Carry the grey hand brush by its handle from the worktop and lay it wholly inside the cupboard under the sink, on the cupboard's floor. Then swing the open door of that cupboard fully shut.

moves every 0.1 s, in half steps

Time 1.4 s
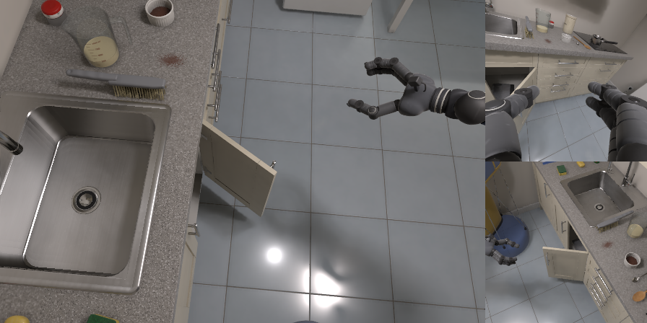C568 R588707394426543552547478585084t500441677i515547678m485547678e737694284

R402548492491502510500t500509500i500488500m500488500
R406536497490502508500t500509500i500489500m500489500
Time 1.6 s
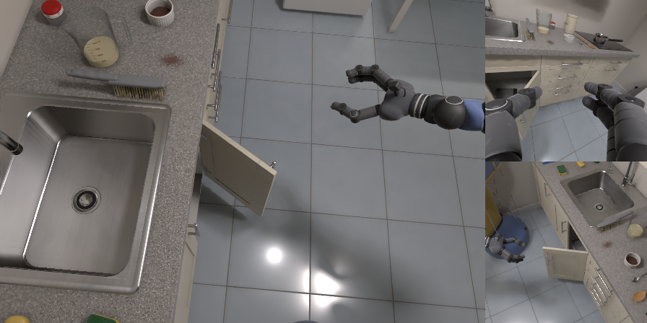C568 R578712394425543551549483586072t500446677i515541678m485541678e734694290

R415526498491500506500t500510500i500495500m500495500e469482564
R421520500492500504500t500511500i500496500m500496500
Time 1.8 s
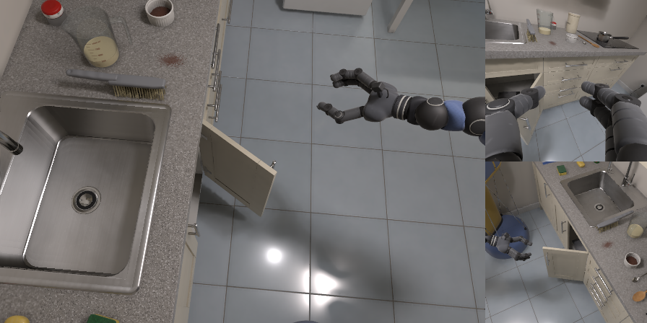C568 R569715394425543550549487586063t500452677i515537678m485537678e730692297

R431514499493500503500t500512500e472466563
R440508500494498501500t500501499i500497499m500497499e474468557
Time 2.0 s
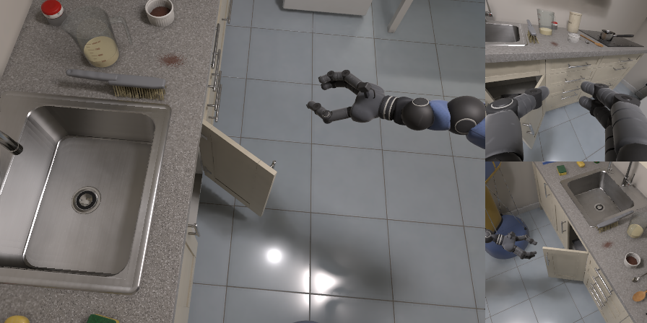C568 R561717394424544549549489586054t500459677i515536678m485536678e727689304

R447508500t500507498i500492498m500492498e470488545
R447508500497498501500t500501500i500499500m500499500
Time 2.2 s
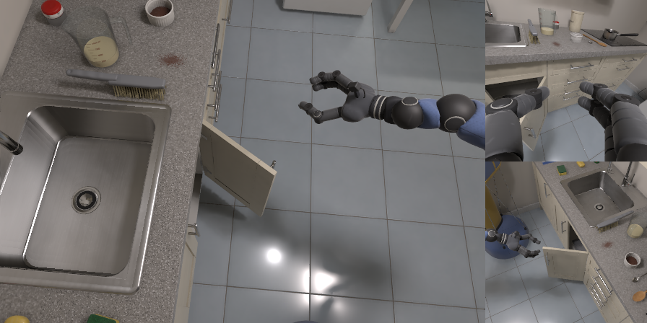C568 R556718394424544548549490587050t500460676i515532677m485532677e723687310

R447504500496498499500t500509499i500496499m500496499
R446502502496498499500t500502501i500503501m500503501e445562521
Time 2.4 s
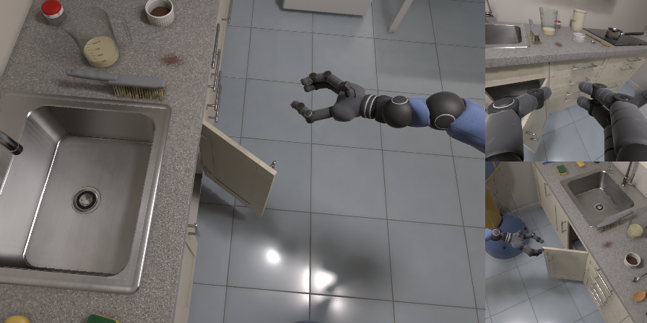C568 R550719394424545546548491587046t500463676i515532677m485532677e719690314

R443502503496498499500t500504500i500499500m500499500e434590511
R435502500497496498500t500500501i500503501m500503501e418604510
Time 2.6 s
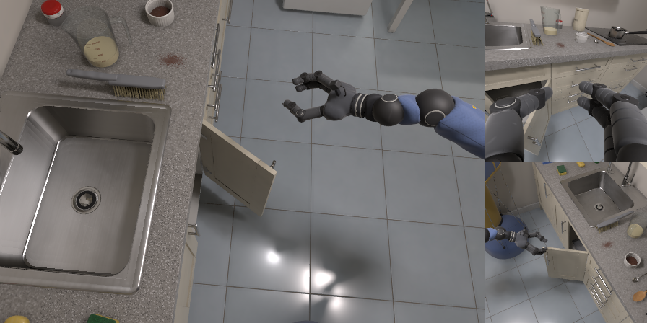C568 R543719395423546545547493588045t500464676i515532678m485532678e712699315

R427496501498494496500e402600516
R418496500498494496500t500499500e402572528
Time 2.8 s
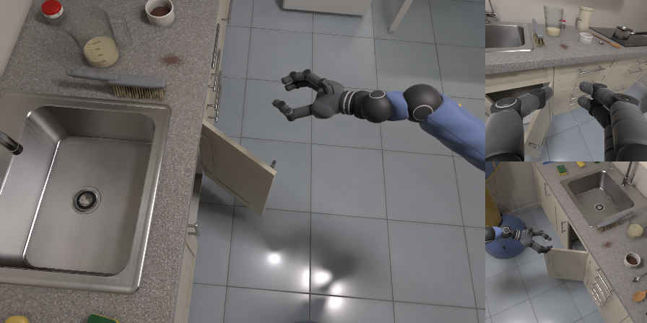C568 R535719395423547543545493589047t500464677i515534678m485534678e701710317

R412492501498494496500e407540541
R411490503498492496500
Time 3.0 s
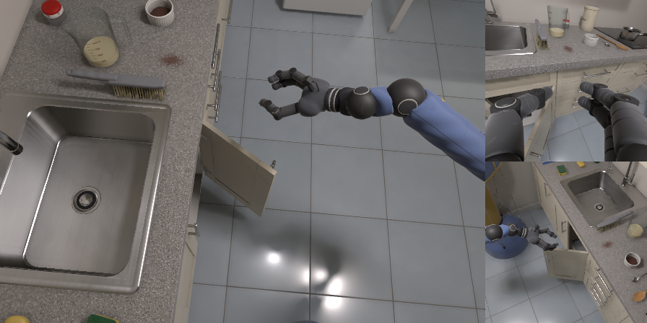C568 R526719395422548541543493590048t500464677i515534678m485534678e691715321

R410486502499490494500
R405480501500488493500
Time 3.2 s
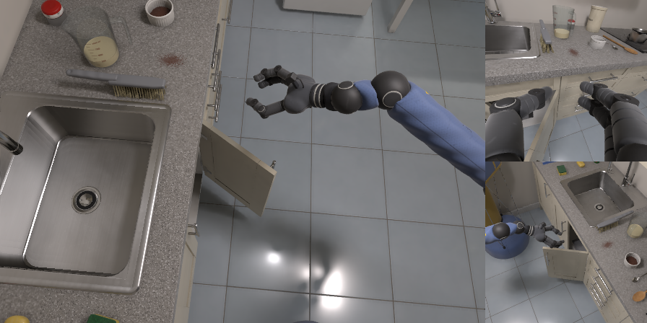C568 R516718396422550537539492592048t500464677i515534678m485534678e680717326

R402474502501488491500
R400470502502486489500
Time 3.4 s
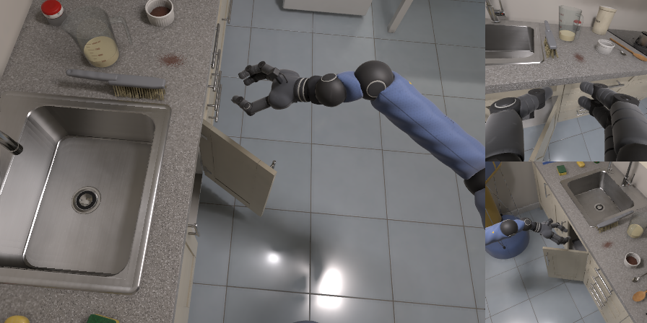C568 R505716396422553534534491594048t500464676i515534678m485534678e669717332

R395468502504484491500
R395468502504484491500
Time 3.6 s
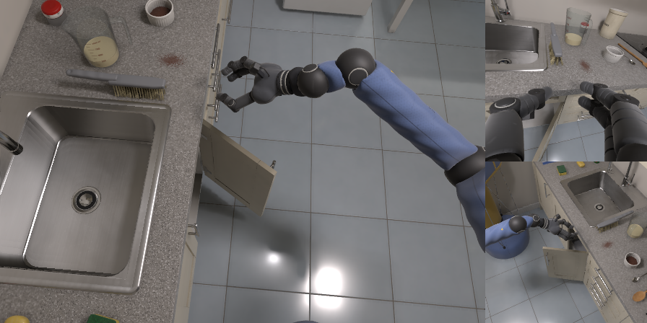C568 R493713397422555530528488595048t500464676i515534678m485534678e656716337

R395468502506486492500
R394468503506486492500
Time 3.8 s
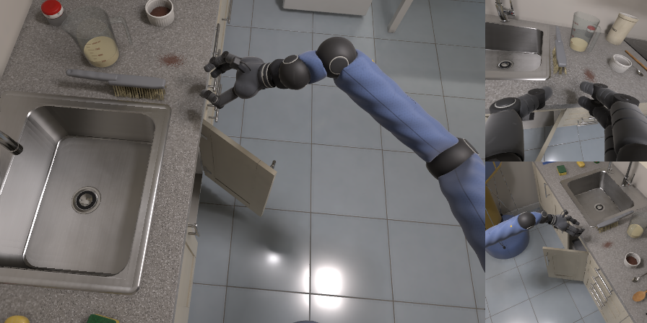C568 R482710397422557527522485596048t500464676i515534678m485534678e644714342

R392472502506486492500
R392476502507488493500
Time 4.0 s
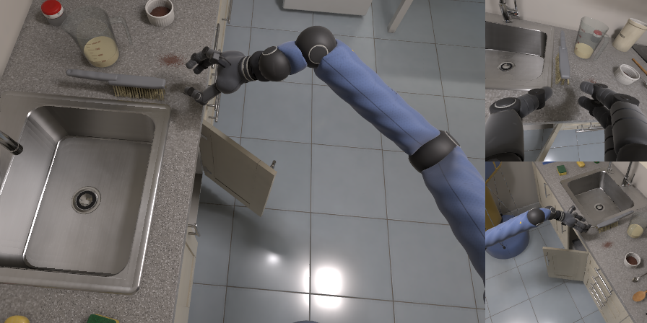C568 R470707398422558524517483597048t500464676i515534678m485534678e631711345

R392482502506492494500
R392486502508492496500
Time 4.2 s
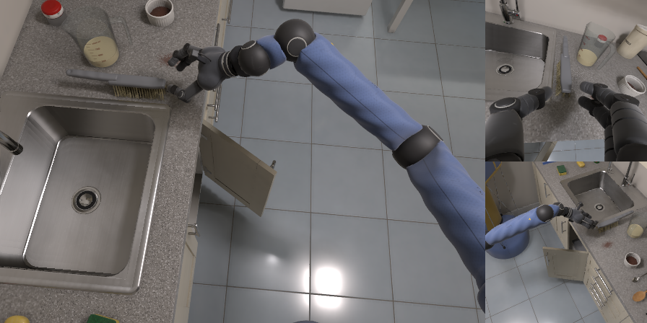C568 R459706398423559522513480597048t500464676i515534678m485534678e619708347

R391488501508494496500
R391492501509496497500e404474503
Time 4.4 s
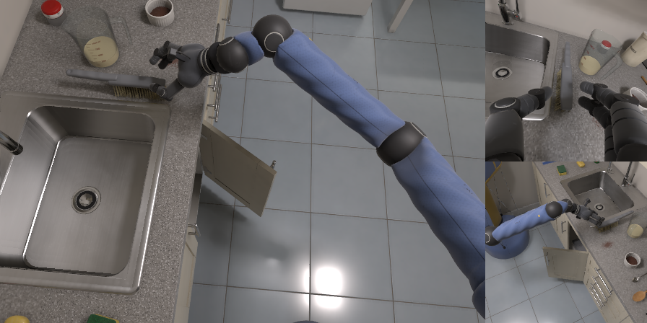C568 R447705399423560522510478597048t500464676i515534678m485534678e608705348

R392496502508496498500e409474499
R394500503508498498500e411478493
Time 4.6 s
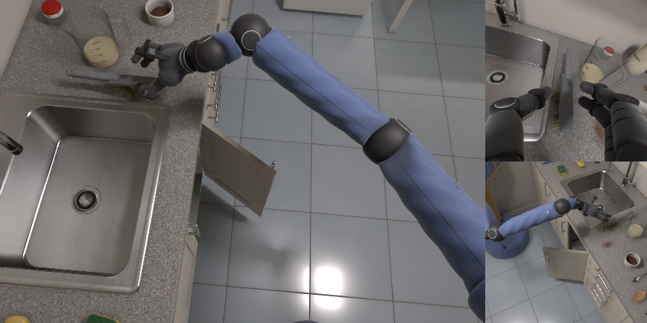C568 R435705399423560522508475596048t500464676i515534678m485534678e598702348

R394502503507500500500e411482488
R397506503509502501500e416484485
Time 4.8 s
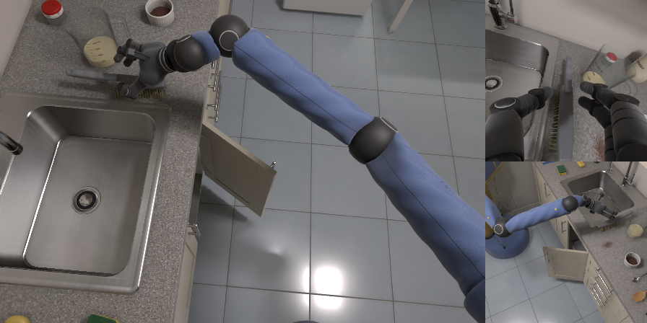C568 R424705400423560523507472596048t500464676i515534678m485534678e588699347

R412508501509504501500e431488485
R432506500
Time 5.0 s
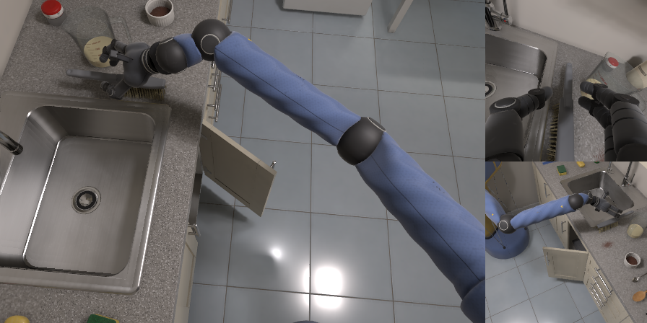C568 R415706400424559525508470595048t500464676i515534678m485534678e580697346

R458506501504502501500
R483500500
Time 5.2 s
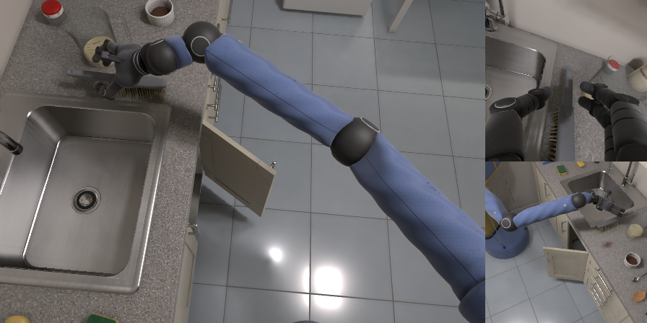C568 R411707401424559526508469595048t500464676i515534678m485534678e576696345

hold
R502498497502502501500
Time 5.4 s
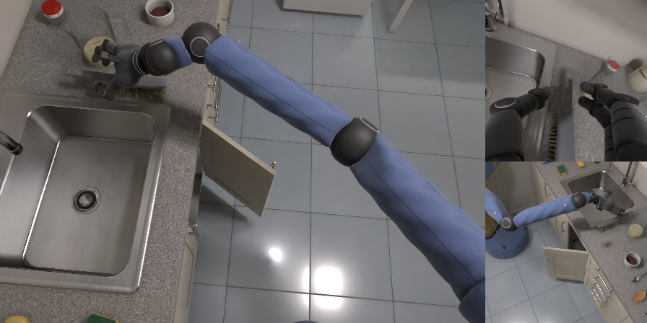C568 R411707401424559526508469595048t500464676i515534678m485534678e576696344

hold
hold
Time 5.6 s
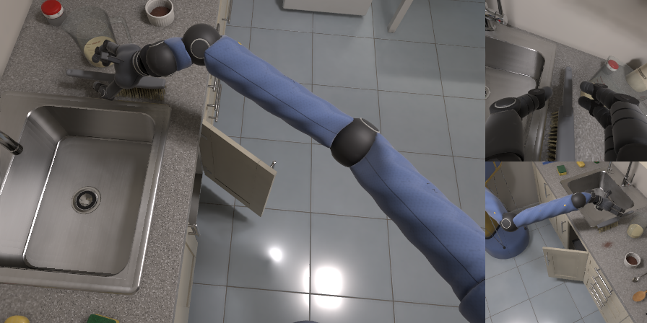C568 R411707401424559527509468594048t500464676i515534678m485534678e576697344

R499496497
hold
R501494496
R499492494
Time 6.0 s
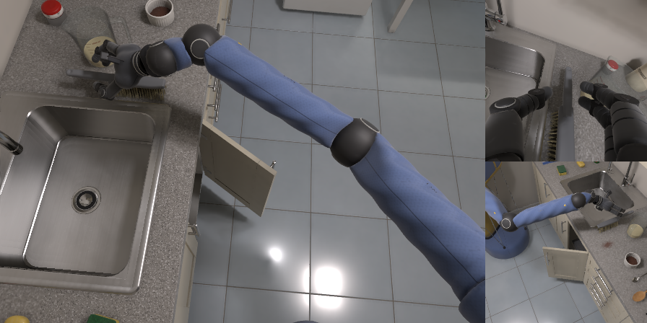C568 R411707400424559527509468594048t500464676i515534678m485534678e576697344

R499494494
hold
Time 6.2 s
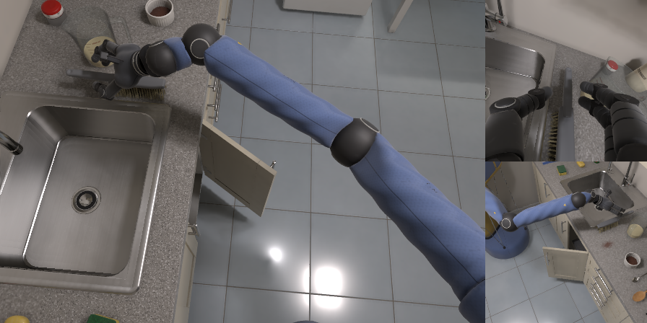C568 R411707400424559527509468594048t500464676i515534678m485534678e576697344

hold
R494514508
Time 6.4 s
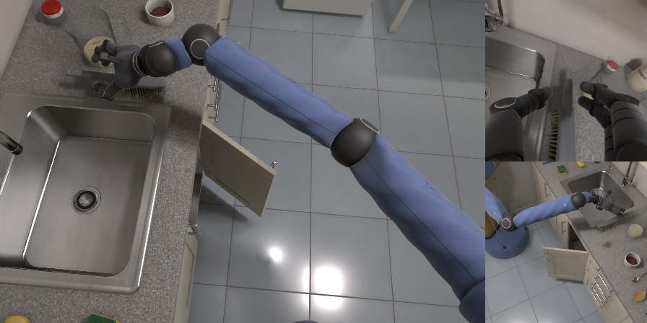C568 R411707400424558527509468594048t500464676i515534678m485534678e576697344

R488532518500498500500
R484544523
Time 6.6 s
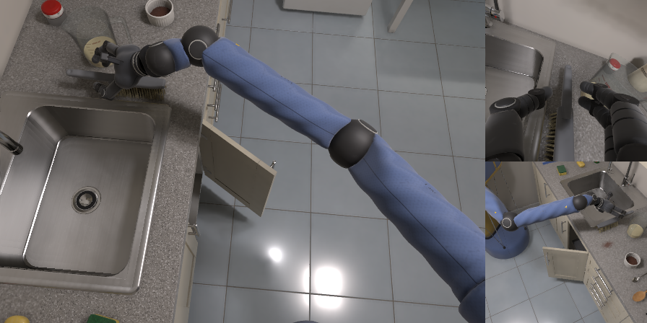C568 R409711403423559526508468595048t500464676i515534678m485534678e575697344

R485546522
R489542517
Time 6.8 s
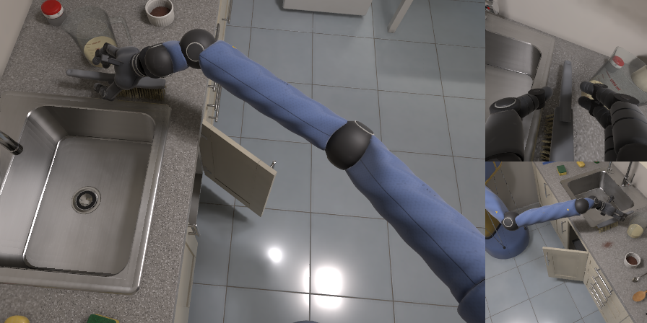C568 R407717406423559526508469595048t500464676i515534678m485534678e573697343

R493530510
R497514505
